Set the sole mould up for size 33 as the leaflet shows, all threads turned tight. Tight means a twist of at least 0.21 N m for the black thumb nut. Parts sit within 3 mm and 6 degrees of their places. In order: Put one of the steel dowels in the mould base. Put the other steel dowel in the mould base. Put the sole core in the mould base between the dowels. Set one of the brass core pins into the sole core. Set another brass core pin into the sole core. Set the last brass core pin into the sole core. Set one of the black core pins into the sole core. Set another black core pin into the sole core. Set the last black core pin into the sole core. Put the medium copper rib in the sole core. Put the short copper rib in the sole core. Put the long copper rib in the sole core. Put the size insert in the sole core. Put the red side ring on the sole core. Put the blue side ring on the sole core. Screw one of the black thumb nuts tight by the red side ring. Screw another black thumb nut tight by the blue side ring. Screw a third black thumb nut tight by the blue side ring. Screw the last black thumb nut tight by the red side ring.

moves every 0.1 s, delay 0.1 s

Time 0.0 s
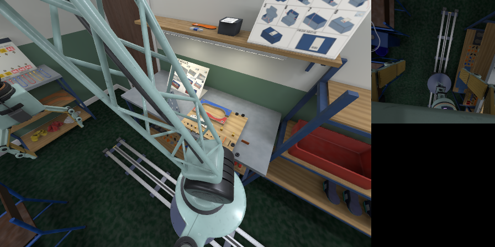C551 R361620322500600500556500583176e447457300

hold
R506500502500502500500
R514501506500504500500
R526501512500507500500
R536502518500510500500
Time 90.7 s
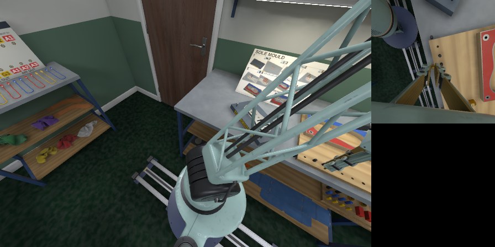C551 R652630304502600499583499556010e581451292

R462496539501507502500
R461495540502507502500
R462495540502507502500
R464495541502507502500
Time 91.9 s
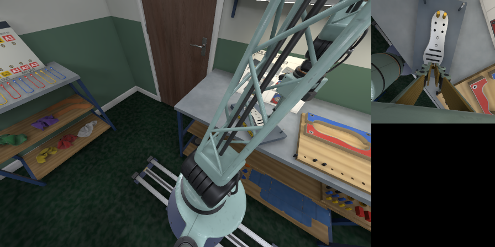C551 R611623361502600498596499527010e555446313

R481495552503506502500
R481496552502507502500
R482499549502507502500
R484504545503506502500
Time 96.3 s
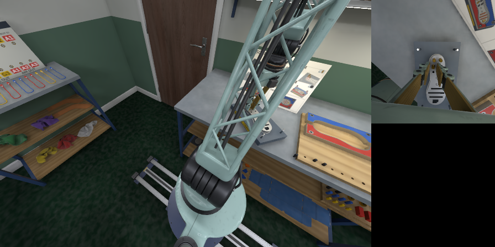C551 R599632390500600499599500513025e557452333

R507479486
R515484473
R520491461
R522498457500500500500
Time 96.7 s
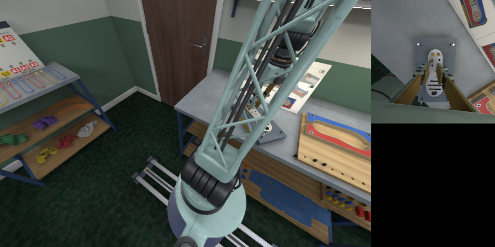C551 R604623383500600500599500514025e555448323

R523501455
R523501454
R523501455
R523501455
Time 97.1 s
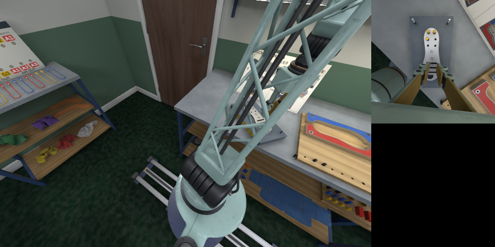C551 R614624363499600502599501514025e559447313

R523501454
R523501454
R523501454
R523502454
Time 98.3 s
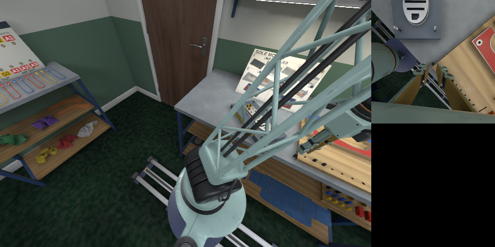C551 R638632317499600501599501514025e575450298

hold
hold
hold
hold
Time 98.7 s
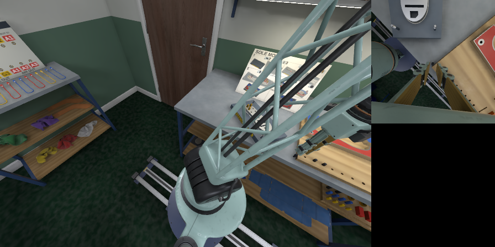C551 R638632317500600500599500514025e575449298

hold
R499509500
R499517500
R500520500
R500516500
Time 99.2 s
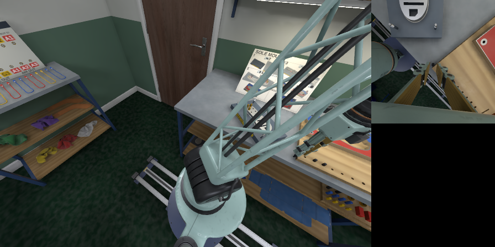C551 R637637317500600500599500514025e580452300

R500509500
hold
hold
hold
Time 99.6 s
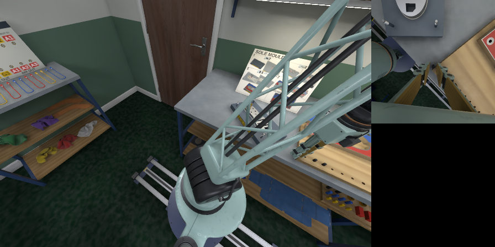C551 R637640317500600500599500514025e582453301

R500501500500500500475
hold
R500500500
hold
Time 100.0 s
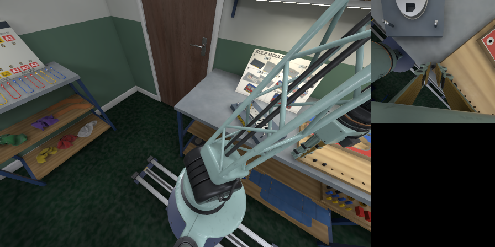C551 R637641317500600500599500514011e583453301

hold
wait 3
R500490500
R499479503
R493471513500499500500
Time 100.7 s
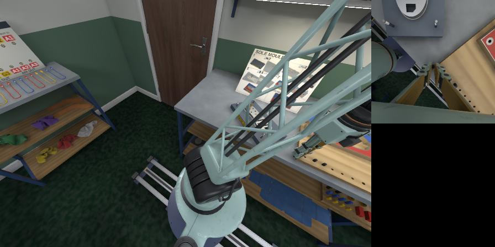C551 R637636318500600500599500514010e578451300

R487472525
R480480536500498501500
R477490544501497501500
R475495548501497501500
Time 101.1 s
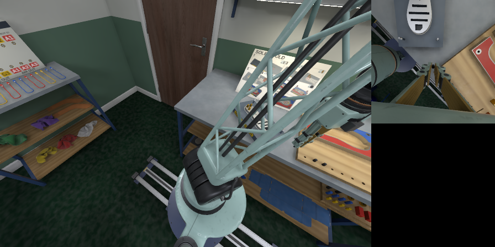C551 R631627329501600499599499516010e566447303

R474495548502497502500
R475495548503497502500
R475495548503497502500
R474495547
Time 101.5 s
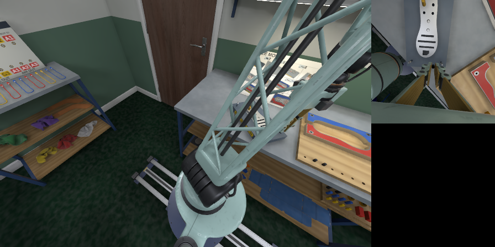C551 R620625350502600498598499520010e559447311

R474495547503498502500
R475495548503497502500
R475496548502497502500
R476499545502497502500
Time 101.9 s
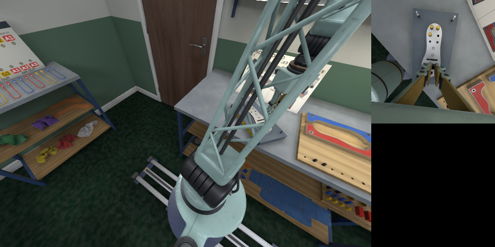C551 R609622371502600498597499523010e554447319

R478504541
R486512526503499502500
R494518511
R499512503
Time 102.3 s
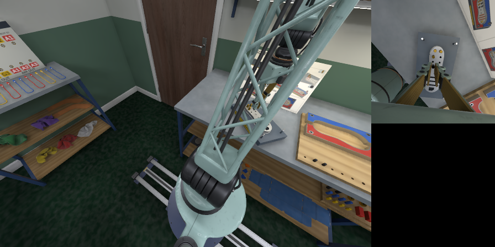C551 R601625385501600498597499526010e555450327

hold
hold
R500501500
hold
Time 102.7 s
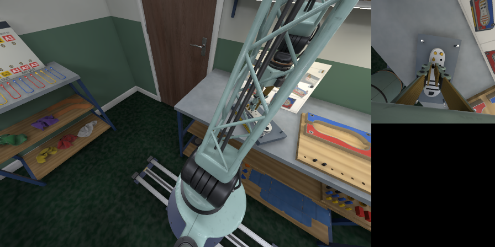C551 R601627385500600500597500526010e556450327

hold
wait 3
R500501500
R500503499
R500505499
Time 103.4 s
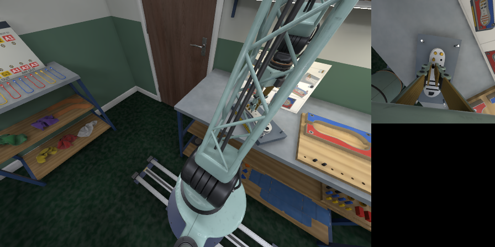C551 R601627385500600500597500526010e556450328

R500505500500499500500
R500504500
R500504500
R500505500
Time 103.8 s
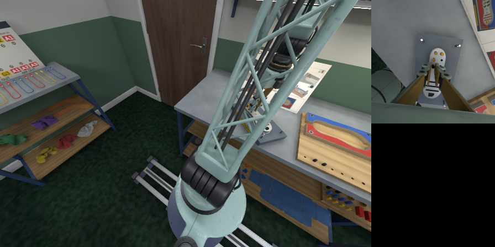C551 R601630385500600500596500527010e557451329

R500505500
R500504500
R500504500
R500504500
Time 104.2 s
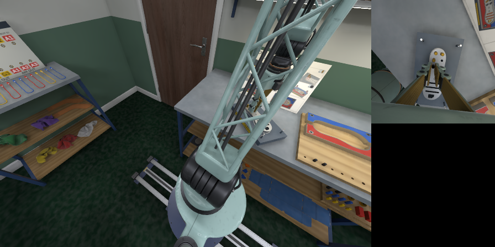C551 R601632385500600500596500527010e558451331

hold
R500500500
hold
hold
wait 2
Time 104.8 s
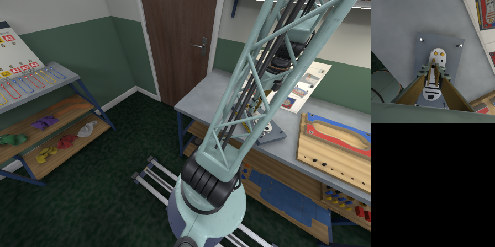C551 R601632385500600500596500527010e559452331

hold
R500500500500500500521
hold
hold
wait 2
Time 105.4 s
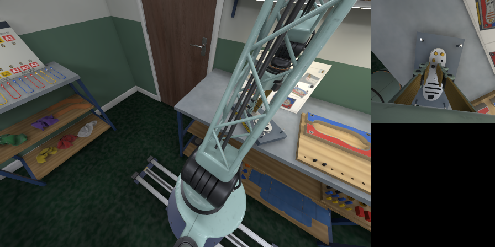C551 R601632385500600500596500527031e559452331

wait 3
R500491500
R502482497
R510481485500497500500
R520487474500493500500
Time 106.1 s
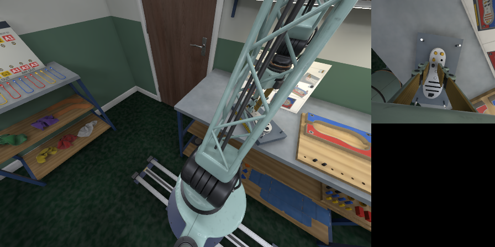C551 R602627384500600500596499527031e556449325

R526493464499491501500
R528497461499491500500
R530499459499490499500
R530499459499490499500
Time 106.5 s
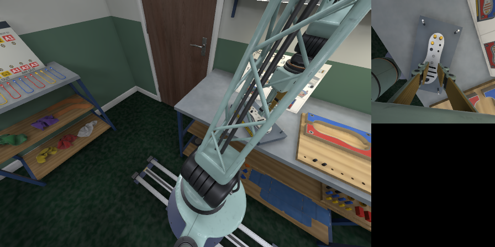C551 R613624368499600501592500540031e560448316

R530500459498490499500
R529500459498490498500
R529499458498490498500
R529499458497490498500
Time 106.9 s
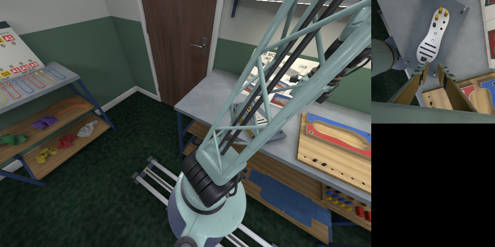C551 R628624348499600503583500555031e565448308

R530500459497490499500
R529500459497490499500
R530500458497490498500
R530500459498490498500
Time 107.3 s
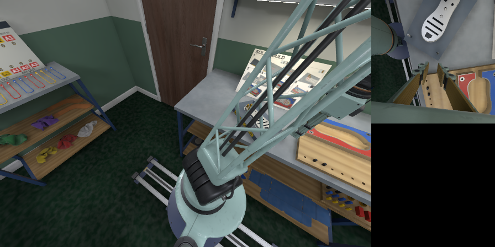C551 R639623333498600502575500566031e571449301

R530499459498491498500
R529500460497491499500
R526507463497491499500
R523515469498492498500
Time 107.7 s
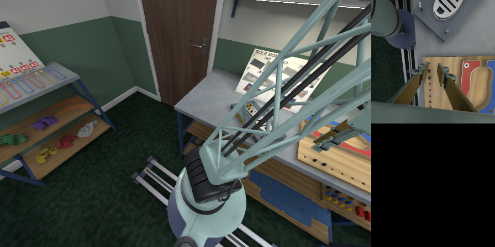C551 R652623316499600502565499576031e579451295

R513518482
R504518493
R501512499497500499500
hold
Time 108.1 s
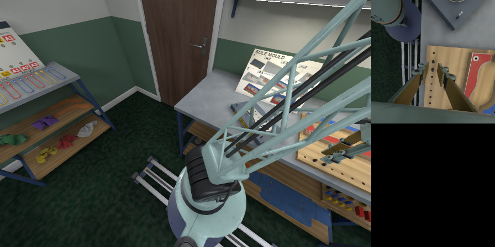C551 R657631309499600501561500579031e586454294

hold
hold
hold
hold
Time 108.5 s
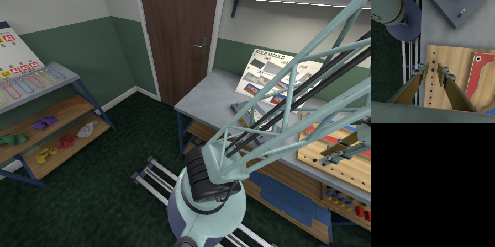C551 R657631309500600500561500580031e586453295

hold
R500506500
R500512501
R500516501
R500515500
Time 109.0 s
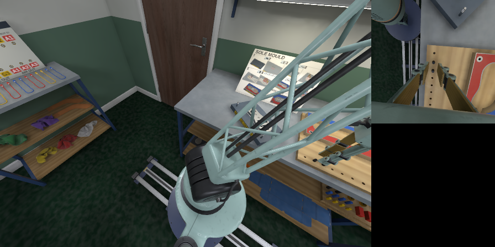C551 R657634309500600500561501580031e589455296

R500513500
R500511500
R500506500
hold
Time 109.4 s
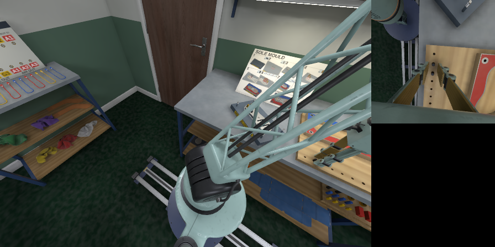C551 R657640309500600500561501580031e593457296

hold
hold
R500500500500500500469
hold
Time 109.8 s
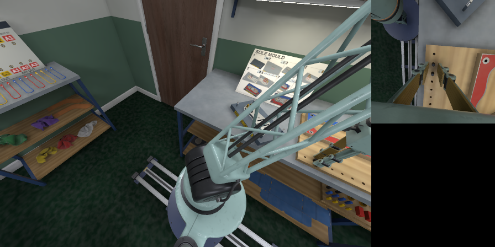C551 R657640309500600500561500580031e593457296

hold
hold
hold
hold
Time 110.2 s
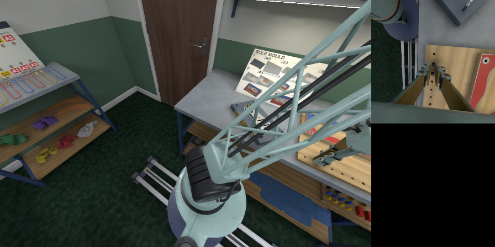C551 R657640309500600500561500580010e593457296

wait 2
R500491500
R499482503
R495478515
R492483530
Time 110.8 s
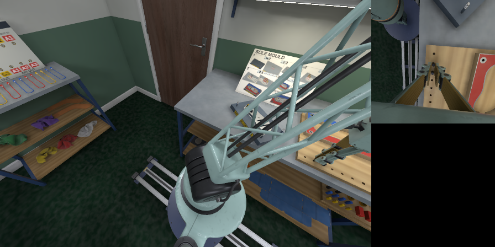C551 R657635311500600500561500580010e587454297

R488488542
R487494547
R487497549
R486497549
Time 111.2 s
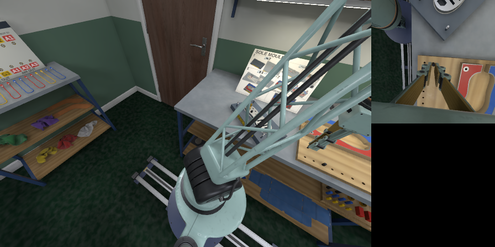C551 R651630328501600497561502579010e582453306

R483497548
R481497547
R478496546
R476496544
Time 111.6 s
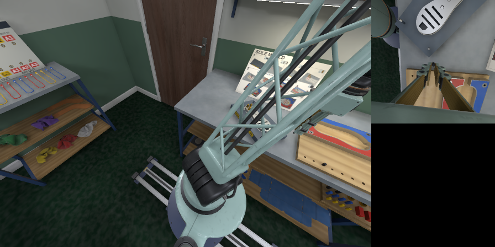C551 R644628349501600497561501579010e576453315

R473497543
R471497542503499501500
R469496540
R467496538
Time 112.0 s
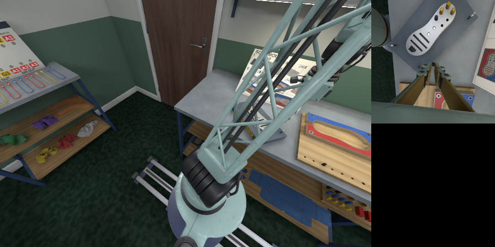C551 R631627368501600498560501580010e569452322

R465497537
R464497536
R466497534
R469499531
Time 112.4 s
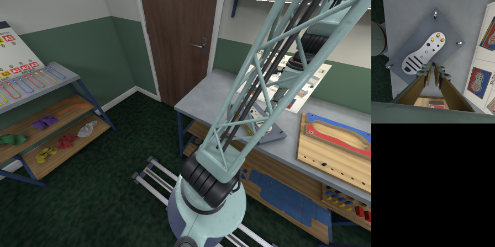C551 R616625383502600499560500580010e561451328

R479505521
R489511511
R496509504
hold
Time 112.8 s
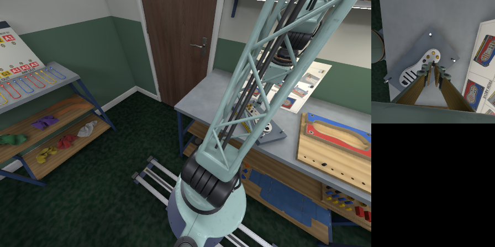C551 R608628391501600499560500580010e560453333

hold
hold
R500501500
hold
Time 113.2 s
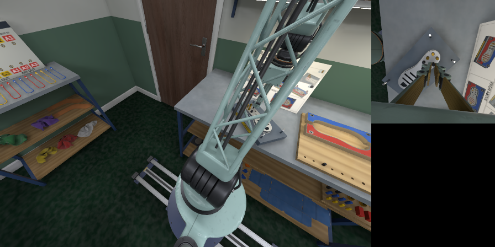C551 R608628391500600500560500580010e561453332

hold
hold
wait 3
R500501500
R500503500
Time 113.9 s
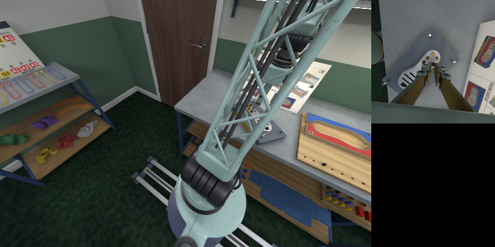C551 R608628391500600500560500580010e561453333

R500504500
R500505500
R500505500
R500505500
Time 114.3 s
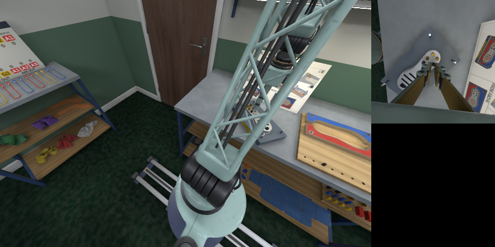C551 R608630391500600500560500580010e562453334

R500505500
R500505500
R500505500
R500504500
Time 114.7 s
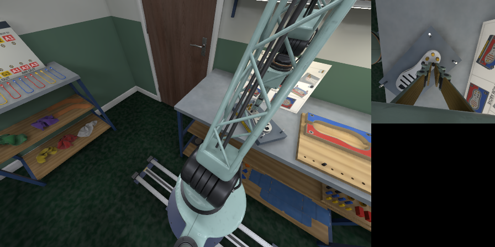C551 R608632391500600500560500580010e563454335

R500503500
R500500500
hold
hold
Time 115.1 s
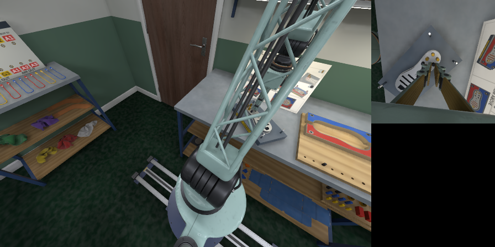C551 R608633391500600500560500580010e563454335

hold
hold
hold
R500500500500500500513
hold
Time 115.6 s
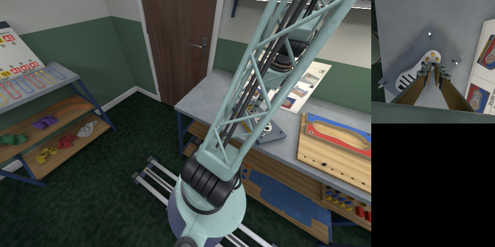C551 R608633391500600500560500580010e563454335

hold
hold
hold
hold
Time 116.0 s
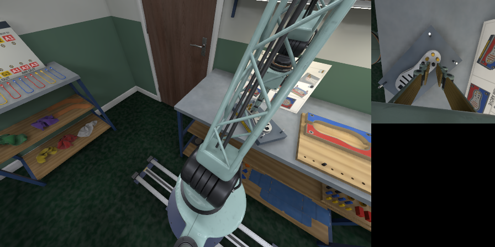C551 R608633391500600500560500580023e563454335

R500490500
R502480497
R510480483
R520487469
R526494459
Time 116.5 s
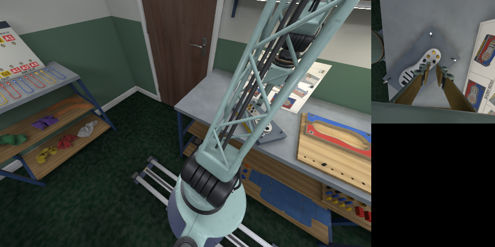C551 R611626387500600500560500580023e561451327

R528499456
R529501455
R529501454
R529501454498501499500
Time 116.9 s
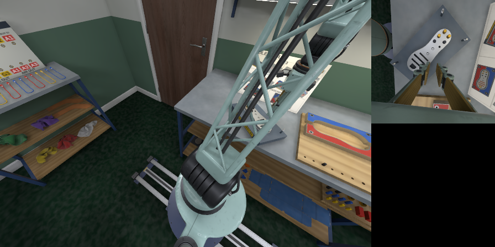C551 R623625368499600502560499580023e566450317

R529501454
R528501454
R529502454
R529502454
